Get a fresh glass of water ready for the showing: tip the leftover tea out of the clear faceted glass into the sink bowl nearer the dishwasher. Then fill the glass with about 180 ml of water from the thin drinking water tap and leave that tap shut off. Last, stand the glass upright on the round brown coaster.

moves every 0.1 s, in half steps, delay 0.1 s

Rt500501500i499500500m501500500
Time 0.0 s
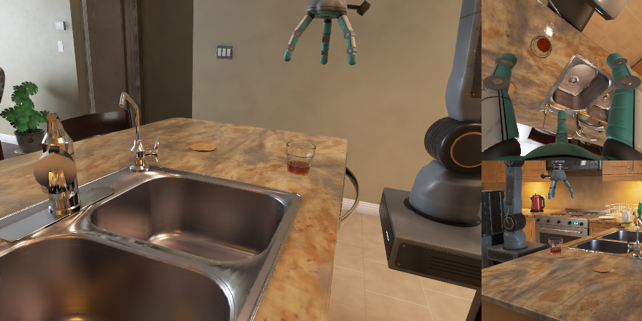C518 R548492442500600500465500406142t500418647i571541647m429541647e624437425

R500500502500502500500t500512500i490494500m510494500
R500502502500506502500
R500508504500514504500t500511499i491495499m509495499
R502514506500524506500t500507499i493496499m507496499
R503518510499532508500t500506500i496498500m504498500
R503522512499540510500t500500501i499499500m501499500
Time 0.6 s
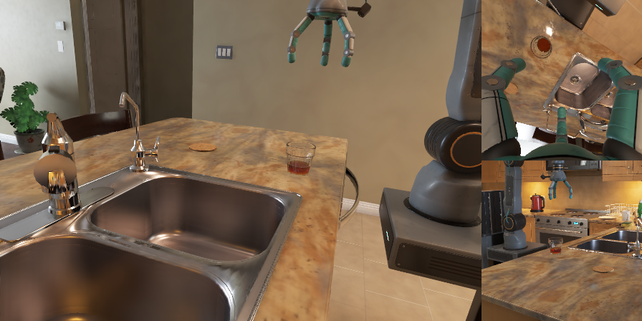C518 R548493443499600500459500409119t500432646i559534647m441534647e625437425

R503526512499546510500t500505502i486492501m514492501
R503528512499548512500t500501500i498499500m502499500
R503528512501548512500t500505500i492496501m508496501
R503528512499548512500t500499499i505503499m495503499
R503528512501548512500
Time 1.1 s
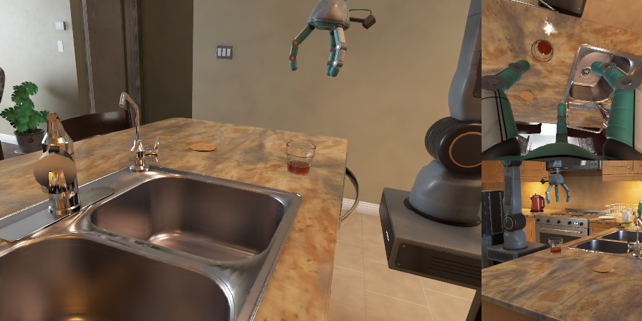C518 R548499445491600501434495425105t500437647i551530647m449530647e629437424

R503528512499550512500
R503530512499550512500
R501530512499550512500
R501528512501548512500
R501528512501548512500
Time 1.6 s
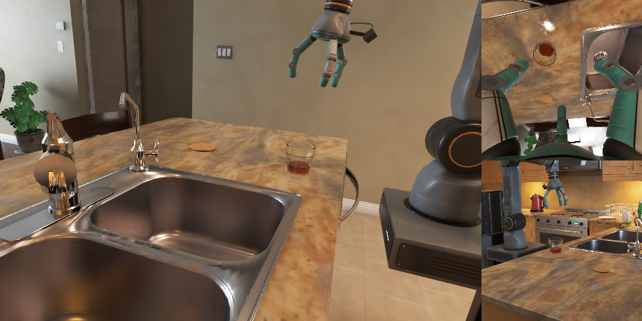C518 R548505447484599505413489451111t500436647i555532646m445532646e633437422

R503528512499548512500
R503528512499548512500
R503528512499550512500
R501530512499550512500
R501530512501548512500
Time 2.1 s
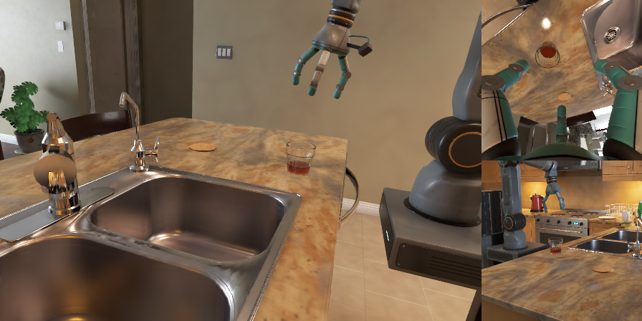C518 R548511450479597511403481483111t500436647i555532646m445532646e636437422

R501528512501548512500
R501528510499548512500
R501528510499548512500
R501530512499550512500
R503530512499550512500
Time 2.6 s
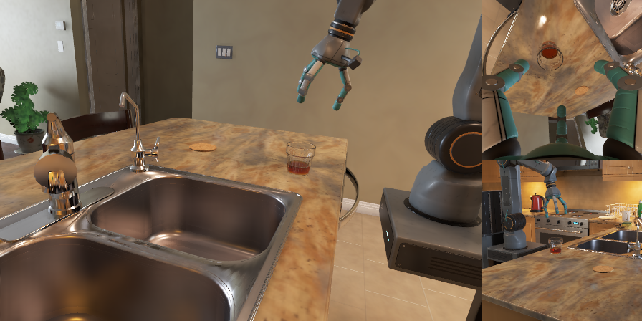C518 R549516452476595518405473516111t500436647i555532646m445532646e637437421

R501528512499550512500
R501528510499548512500
R501528510501548512500
R501530512501548512500
R501530512499550512500
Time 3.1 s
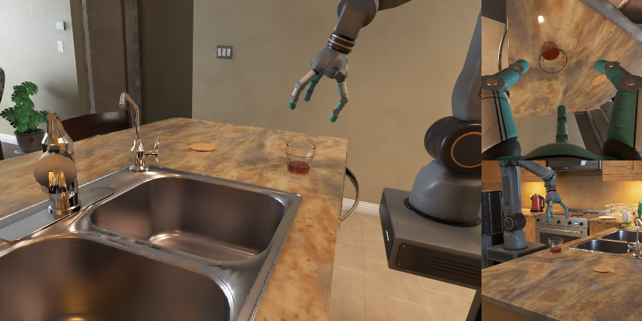C518 R549522454476593526418466546111t500436647i555532646m445532646e636437422

R501530512499550512500
R501528512499550512500
R501528512499548512500
R501526510501546512500
R501526510501542510500
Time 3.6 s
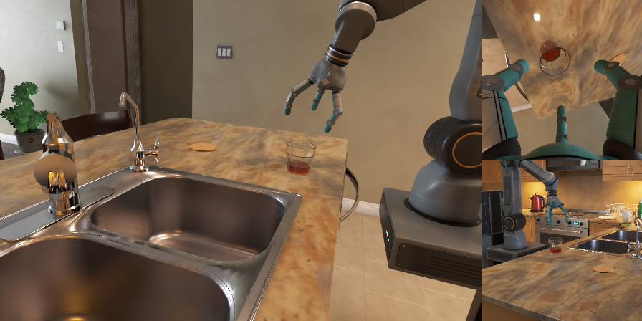C518 R549528457479592534442460571111t500436647i555532646m445532646e632437423

R501520508501534508500
R500514506498526506500
R500508504
R500504502500508502500
R500502502
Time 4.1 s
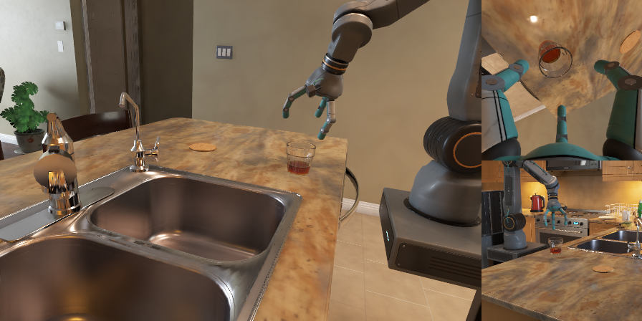C518 R549532458482591538461458582111t500436647i555532646m445532646e628437424

hold
hold
hold
R498508502t500502500i499499500m501499500
R498520506
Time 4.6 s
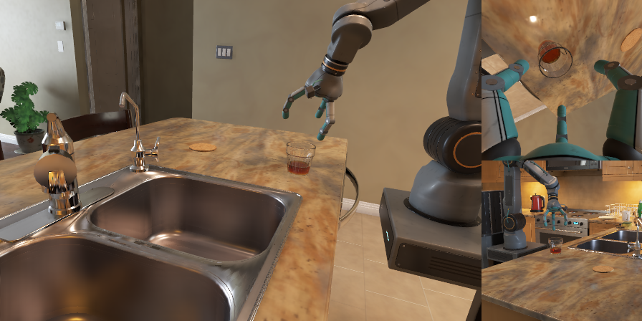C518 R549533458482590539463457582111t500436647i555532646m445532646e627437424

R497542510t500502500
R495562514
R493578517
R493582519
R495578516
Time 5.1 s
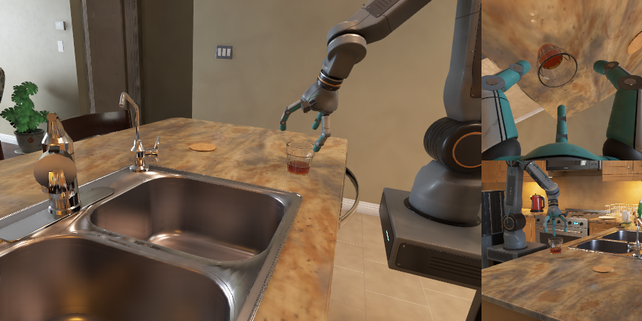C518 R548543461483590539463457582108t500438647i554531646m446531646e621437425

R495568514
R497554510
R496540506
R498524504
hold
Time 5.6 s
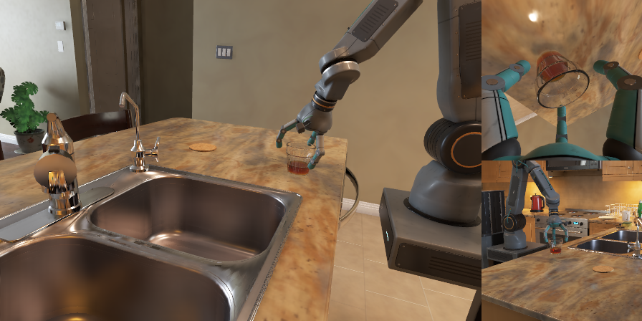C518 R547555463483591539463457582108t500438647i554531646m446531646e609439428

hold
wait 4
R500498502
R500498504
hold
hold
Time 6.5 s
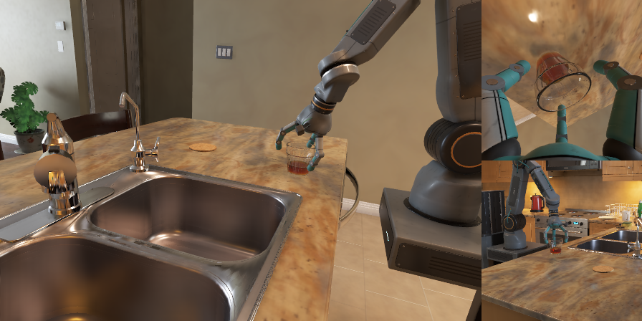C518 R547556463482590539463457582108t500438647i554531646m446531646e608439428

hold
Rt500504500i495497500m505497500
hold
Ri495497500m505497500
Rt500502500i495497500m505497500
Rt500502500i495497500m505497500
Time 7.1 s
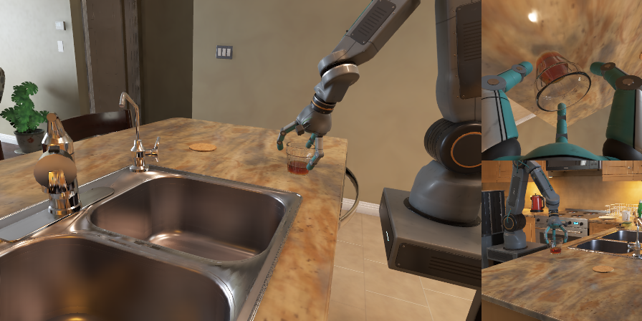C518 R547556463482590539463457582098t500442647i549528646m451528646e608439428

Rt500502500i495497500m505497500
Rt500503500i495497501m505497501
Rt500504500i495497501m505497501
Rt500504500i495498500m505498500
Rt500504500i496498500m500500499
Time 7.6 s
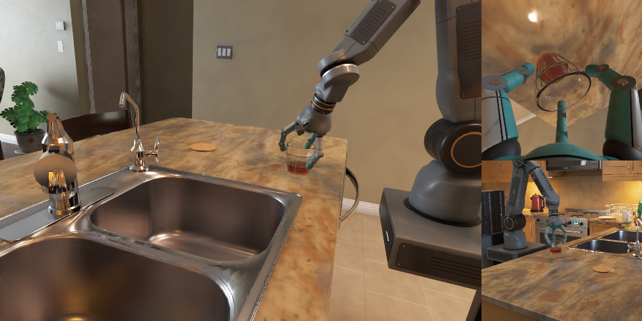C518 R547556463482590539463457582085t500446647i542524647m458524647e608439428

Rt500504500i500500499
Rt500505500m499500500
Rt500505500
Ri493496500m506496500
Rt500512498i481489497m518490497
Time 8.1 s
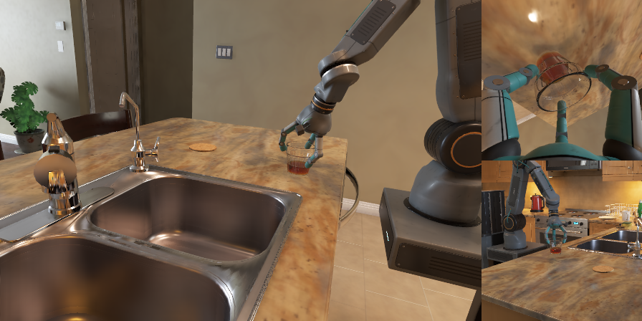C518 R547556463482591539463457582082t500451647i542524646m457525647e608439428

Rt500521496i471483492m528484493
Rt500523495i470483490m530484491
hold
hold
R498492498
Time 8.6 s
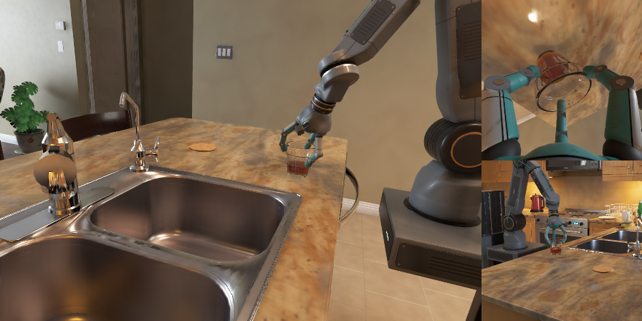C518 R547556463482591539463457582077t500452646i539523646m459522646e608439428

R496482496m529486491
R490462495
R485446493
R483432491
R483430489
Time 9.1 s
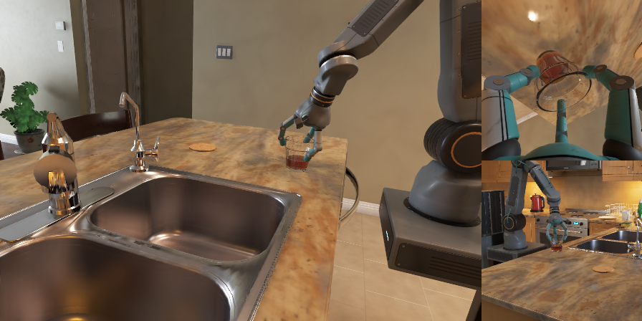C518 R546551463482590539463457582077t500452646i540522646m460523646e610439427

R485440489
R489456493
R494474496
hold
hold
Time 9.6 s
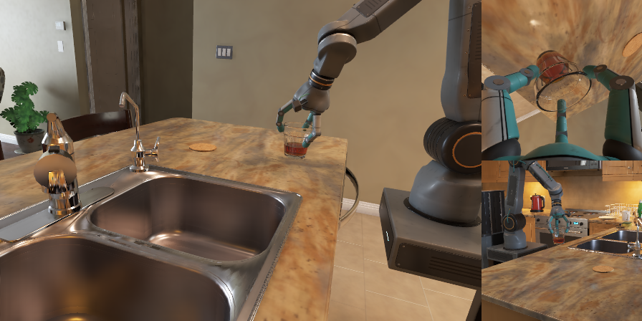C518 R543541461482591539462457582077t500452646i540522646m460523646e616438426

hold
hold
R492498495498500500500
R479498485496502500500
R456498469492502501500m529487491
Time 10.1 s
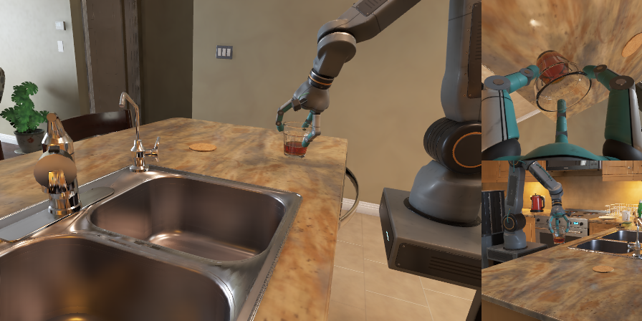C518 R542541460482591538463458583077t500452646i540522646m460523646e616438426

R435498455488504501500
R413498438482504501500
R398498427480504501500
R388498420478506502500
R384498416476506502500
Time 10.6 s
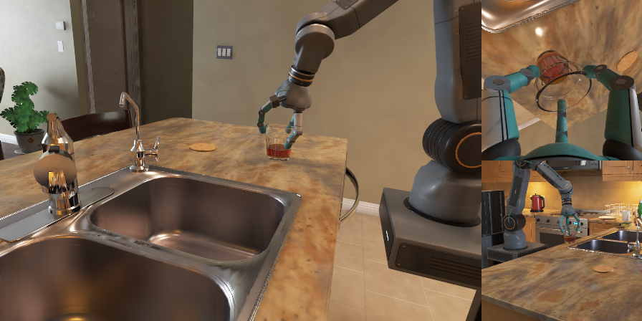C518 R527541450483594530465466587077t500452646i540522646m460523646e606440426

R383498414476506502500
R384498416476504502500
R383498414476504502500
R384498416476504504500
R385498414472506504500
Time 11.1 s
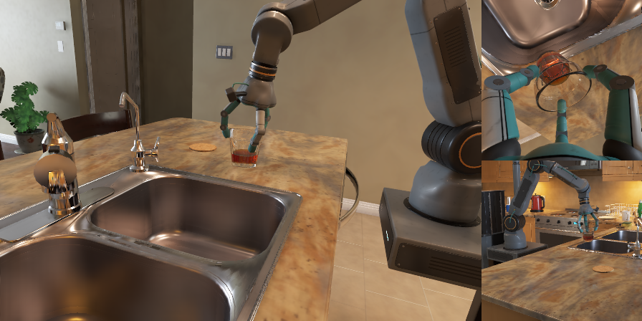C518 R504541432484597515469480593077t500452646i540522646m460523646e587446423

R389498414468506504500
R404500419462506505500
R423500427456506507500
R446500440452506507500
R464498448449504510500i469485490
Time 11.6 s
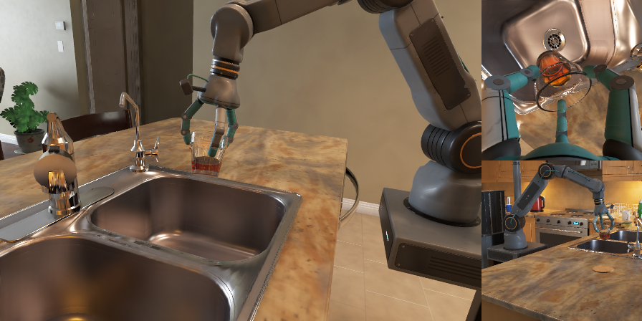C518 R484542415482598493473502596077t500452646i540522646m460523646e571456421

R477500456449504510500
R483500459449504510500
R485502463449504510500i470485491m530488492
R487502463448504508500
R490504469448504508500
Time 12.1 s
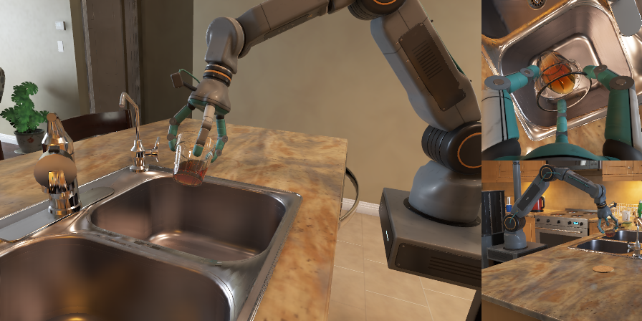C518 R479543404476589461475533591077t500453646i540523646m460523646e567459425

R490504473448504508500
R493508482449504510500
R493510488449502510500
R496510494449502510500
R496512496449500510500
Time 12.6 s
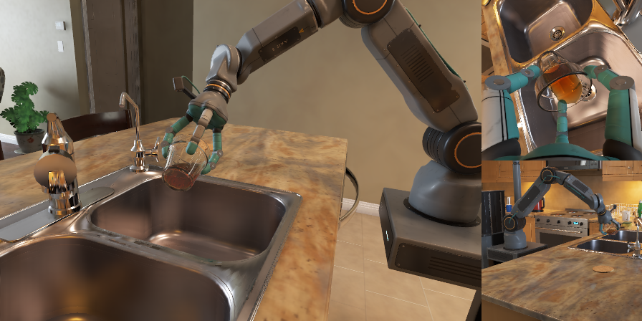C518 R477545398471569433474561575077t500453646i540523647m460524646e564463431

R496512498449500510500
R496512500449500510500
R496512500451502510500
R496512500451502510500
R498512498453500509500
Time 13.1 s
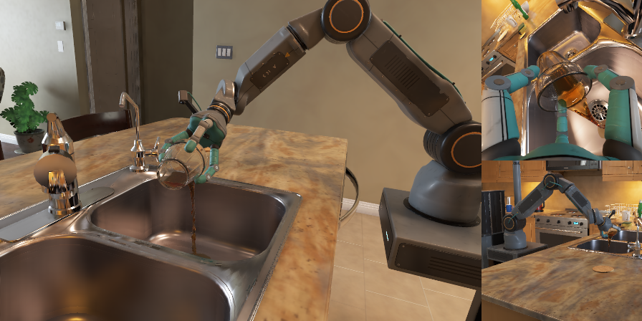C518 R475547397468540414470581550077t500454646i540523647m460524646e556471438

R498512498459500509500
R500508500468500506500
R500504500478500504500t501520496m529486492
R500500500486500503500
hold
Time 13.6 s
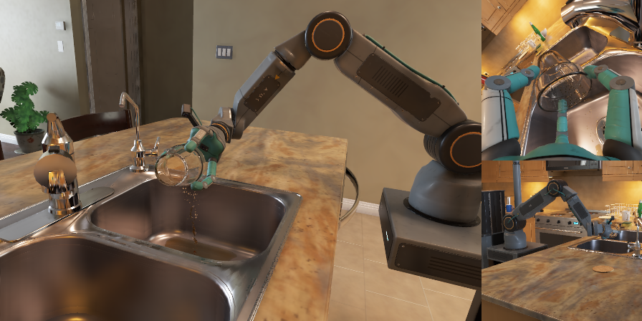C518 R474548396466518408466589529077t500454646i540523647m460524646e550481442

R502498500
hold
Rt501520496i469485491
hold
hold
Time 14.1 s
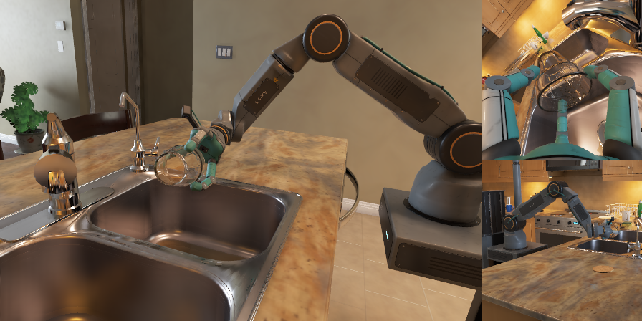C518 R474549396466515407466590528077t500454646i540524647m460524646e549482442

hold
R504496500
hold
R504496500
R504496500
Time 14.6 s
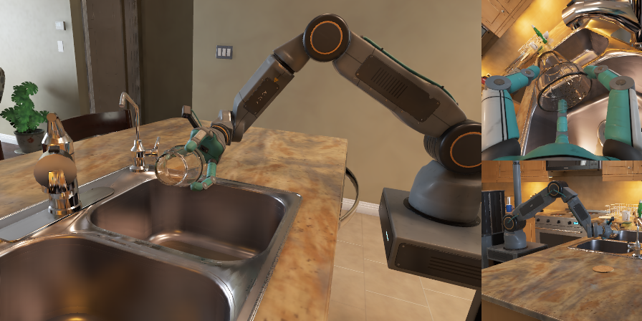C518 R475549396466516407466590528077t500454646i540524647m460524646e549482442

hold
hold
hold
R502498502502498500500
R500498502506496502500
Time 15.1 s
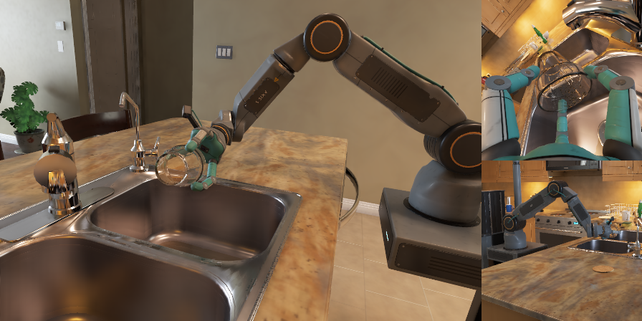C518 R475549396466516407466590528077t500454646i540524647m460524646e549482442

R500498502516492501500
R498498502524488502500
R498498502532484502500
R496500502538480503500
R496500502542478503500
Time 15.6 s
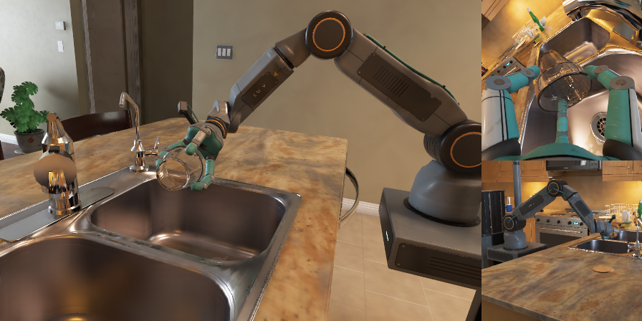C518 R474549396473529408462585537077t500454646i540524647m460524646e550480441

R494500502544478503500t501519496i469486490m528486492
R494500502544478505500
R496500502544478505500
R496500502544478505500t501519496i468484489
R496500502544478503500
